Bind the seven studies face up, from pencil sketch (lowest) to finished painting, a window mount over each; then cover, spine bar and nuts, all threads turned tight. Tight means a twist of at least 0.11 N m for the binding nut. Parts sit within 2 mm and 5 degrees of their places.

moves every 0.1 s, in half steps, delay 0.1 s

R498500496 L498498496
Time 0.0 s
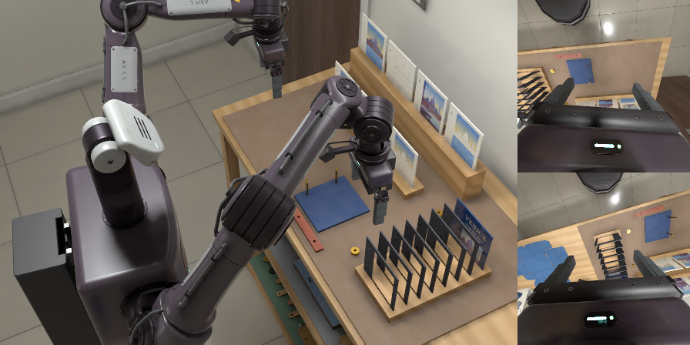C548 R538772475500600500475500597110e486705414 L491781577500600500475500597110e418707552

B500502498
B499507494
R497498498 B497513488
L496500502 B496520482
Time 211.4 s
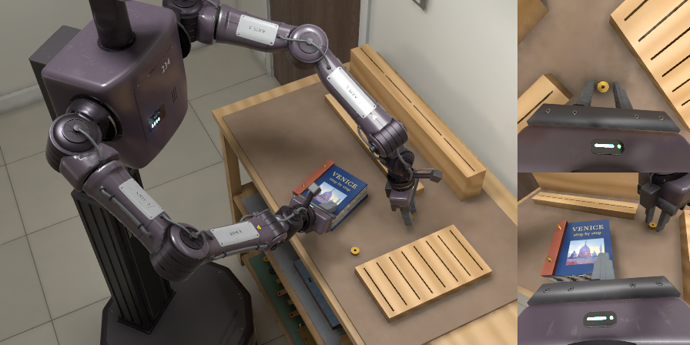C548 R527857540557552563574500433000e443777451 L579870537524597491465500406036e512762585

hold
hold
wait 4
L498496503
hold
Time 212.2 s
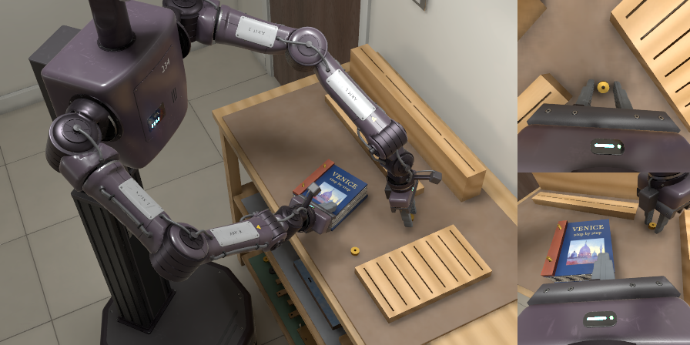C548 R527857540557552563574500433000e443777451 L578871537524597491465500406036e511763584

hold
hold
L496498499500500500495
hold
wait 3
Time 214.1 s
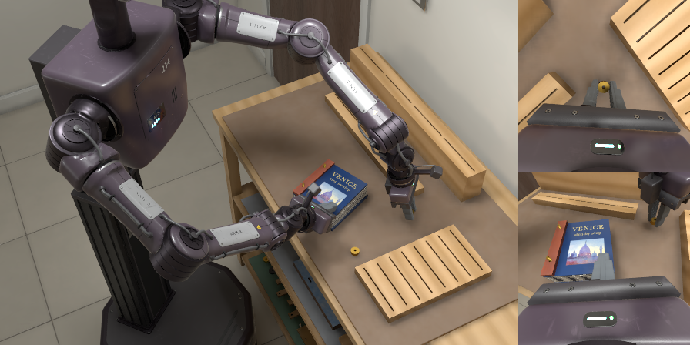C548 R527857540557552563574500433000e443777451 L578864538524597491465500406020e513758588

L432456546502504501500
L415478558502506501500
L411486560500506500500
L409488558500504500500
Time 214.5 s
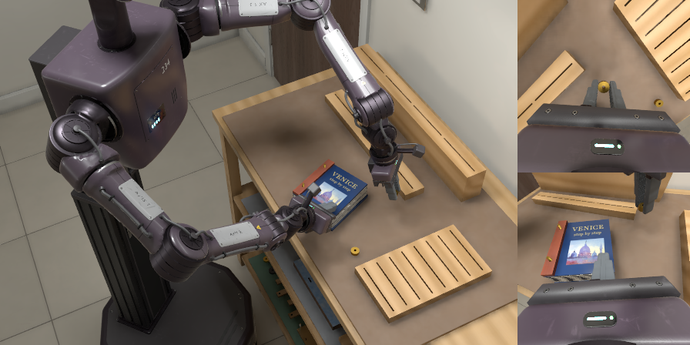C548 R527857540558552563574500433000e443777451 L565853547524597490461500408020e514746607

L410488557500504503500
L410486557500506503500e469500582
L410486557500506500500
L412486558500504500500
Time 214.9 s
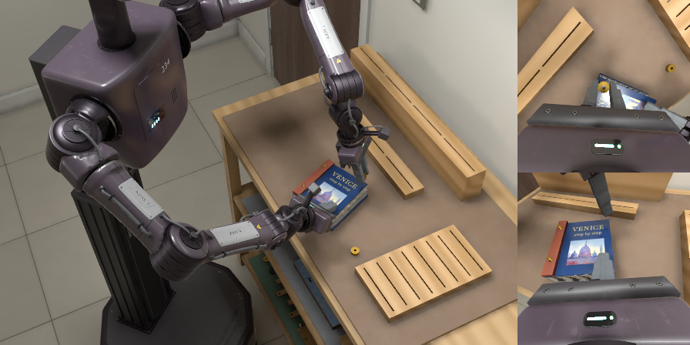C548 R527857540557552563574500433000e443777451 L546851560523597489458500409020e508744627

L412486558500504500500
L421488550500504500500
L438492538502506501500
L463498522
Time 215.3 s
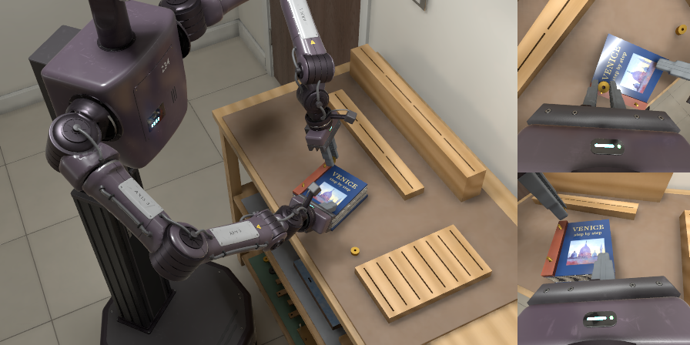C548 R527857540557552563574500433000e443777451 L527848572524596488455500411020e498744645

L484506508
L494510501
L500508500
hold
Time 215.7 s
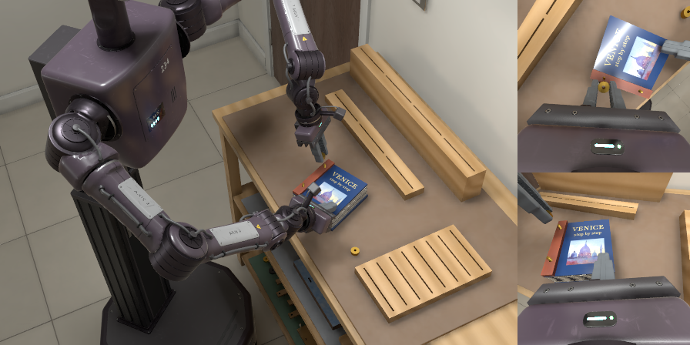C548 R527857540557552563574500433000e443777451 L522849575523597488453500411020e495745648

hold
L496498499
hold
hold
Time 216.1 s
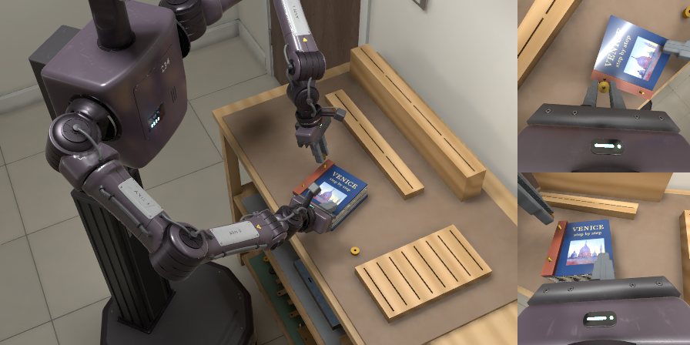C548 R527857540557552563574500433000e443777451 L523849575523597488454500411020e495745648

hold
hold
L498500499
L500500497
hold
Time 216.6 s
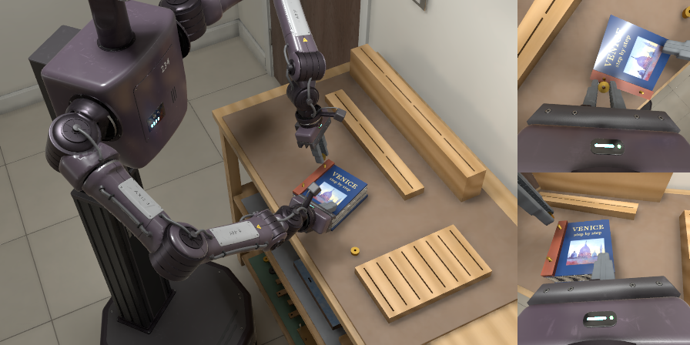C548 R527857540557552563574500433000e443777451 L523850575523597488454500411020e495745648

hold
hold
L502504497
L508508493
L508510493
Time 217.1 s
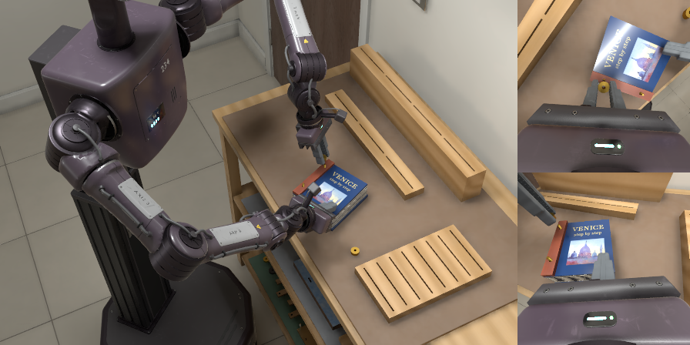C548 R527857540557552563574500433000e443777451 L523850575523597488453500411020e496745647

L504508495
L500508497
L497508500
L497508500
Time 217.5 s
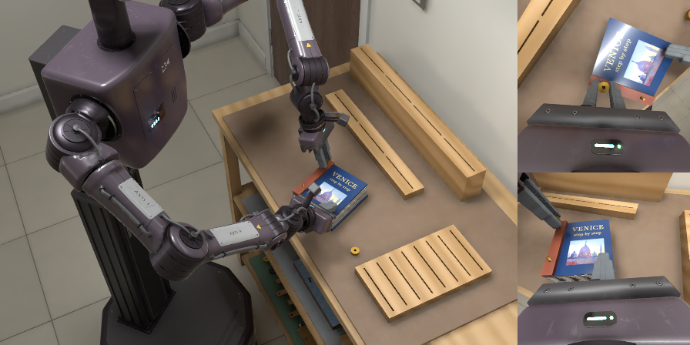C548 R527857540557552563574500433000e443777451 L525853574523597488453500411020e497746645

L498508499
hold
hold
L497498500500500500505
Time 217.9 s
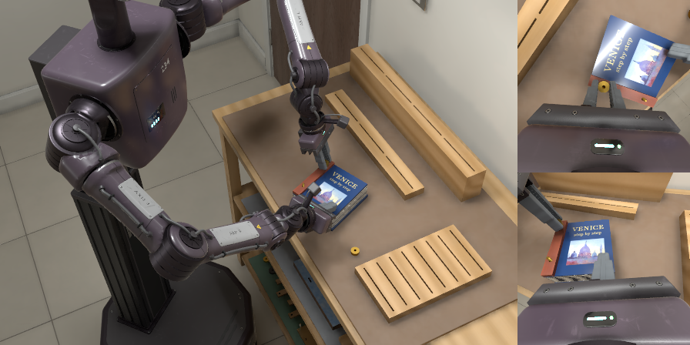C548 R527857540557552563574500433000e443777451 L525854574523597488453500411020e498747645

hold
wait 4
L498500499
hold
L498500499
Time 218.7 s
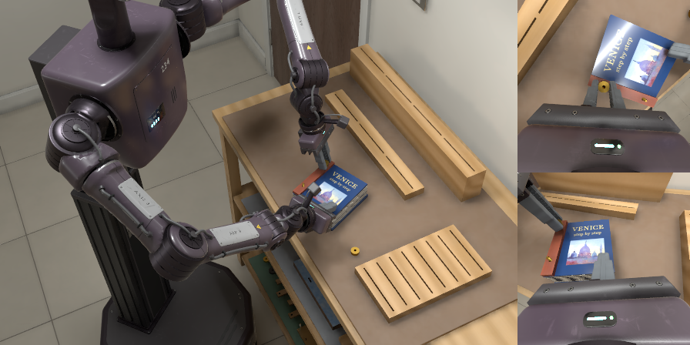C548 R527857540557552563574500433000e443777451 L525855574523597488453500411020e498747645

hold
hold
L498500499500500500512
hold
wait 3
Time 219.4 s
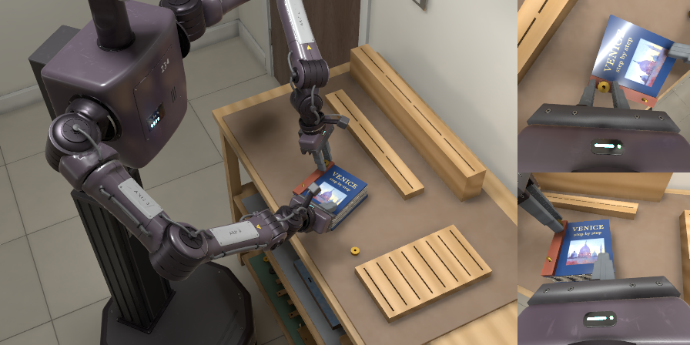C548 R527857540557552563574500433000e443777451 L525855574523597488453500411032e498747645

hold
L497498500496478502500
L497498500489438511500
L497498500485412516500
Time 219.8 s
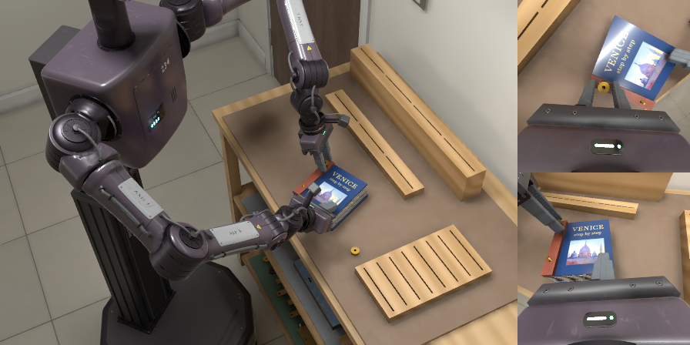C548 R527857540557552563574500433000e443777451 L525855574522597489466497406032e498747645

L498500499483404515500
L497500498485404516500
L496498499485404516500
L497498500488402516500
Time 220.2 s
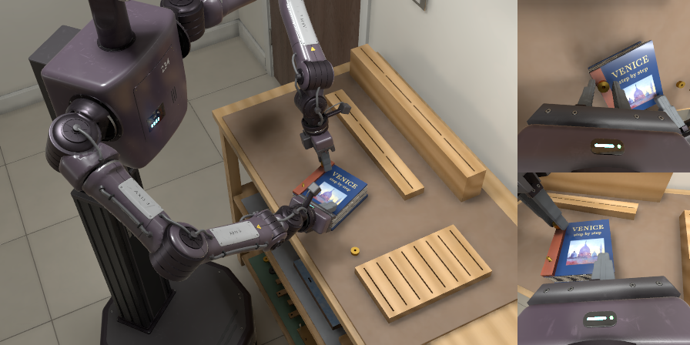C548 R527857540557552563574500433000e443777451 L524855574517598491537485408032e498749644

L497498500489400514500e510504487
L497498498490402513500
L498498499493402512500
L497500500493400512500
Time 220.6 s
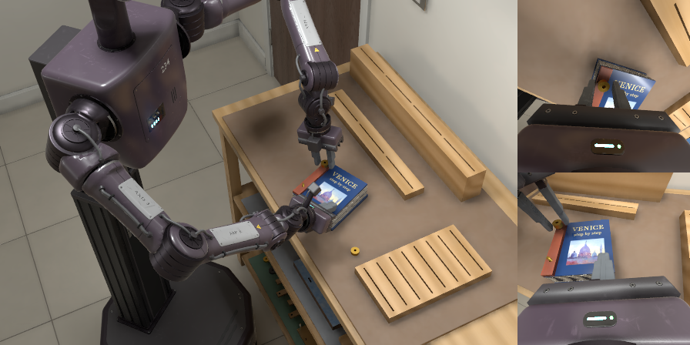C548 R527857540557552563574500433000e443778451 L524855574512599494591486460032e499751642

L497500500493400512500
L497500500494400511500e508506486
L497498500497402510500
L497498500498402509500
